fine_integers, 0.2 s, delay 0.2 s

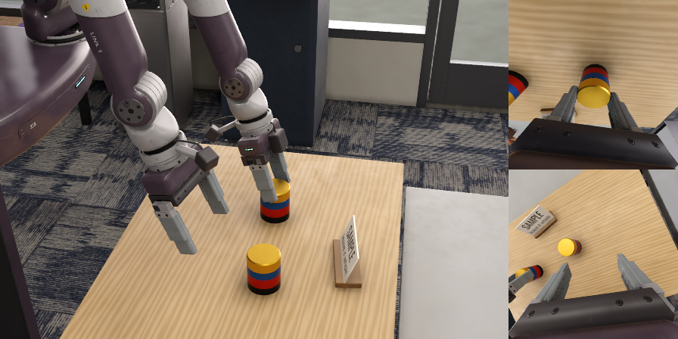R 449 -162 175, 35 2 -94, -25 -96 -12, 85. L 502 117 69, 29 -5 -95, 16 99 0, 57. Base. Camera 729 -942 807, -21 81 -54, 97 24 -2
44895,-16242,17501,-29953,4122,-5313,8531,50205,11699,6935,2346,28299,-375,5655,0,0,0

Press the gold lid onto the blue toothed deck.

44888,-16235,17501,-29958,4123,-5299,8531,50187,11690,5974,2347,28324,-380,4660,-2,-17,-2
